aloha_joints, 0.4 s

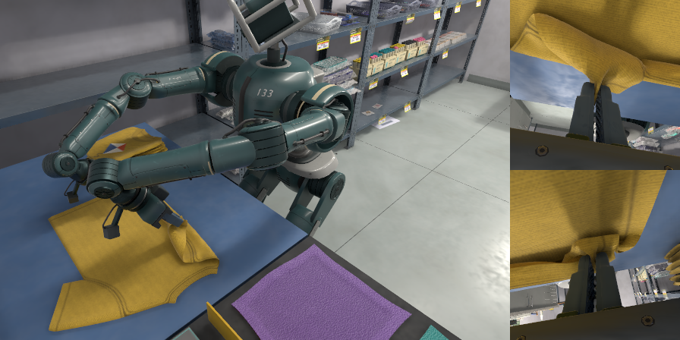R joints 98 5 -130 41 149 -115 29, 469 -123 831, -74 0 -67, 0 -100 0, 5. L joints 104 14 -115 56 -47 110 35, 478 133 876, -57 4 -82, -7 -100 0, 5. Torso joints 247. Base. Camera 744 698 1416, -56 -61 -56, -74 68 0
[1.817, 0.251, -2.007, 0.981, -0.827, 1.916, 0.607, 0.04, 1.714, 0.088, -2.275, 0.722, 2.593, -2.002, 0.502, 0.04, 0.247, 0.000, 0.000, 0.000]

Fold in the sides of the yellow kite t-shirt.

[1.741, 0.139, -2.027, 0.761, -0.885, 1.989, 0.442, 0.06, 1.713, 0.088, -2.275, 0.722, 2.593, -2.002, 0.502, 0.06, 0.247, 0.000, 0.000, 0.000]
